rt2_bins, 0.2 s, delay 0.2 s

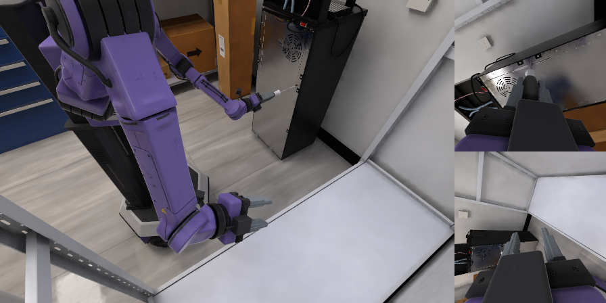R 439 -445 818, 81 31 -50, -21 -64 -74, 47. L 602 243 656, 89 46 0, -24 46 -85, 29. Base. Camera 354 -671 1312, 2 65 -76, 100 -6 -3

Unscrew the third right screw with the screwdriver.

0 128 128 128 128 128 128 128 128 128 128 156 141 129 202 128 128 128
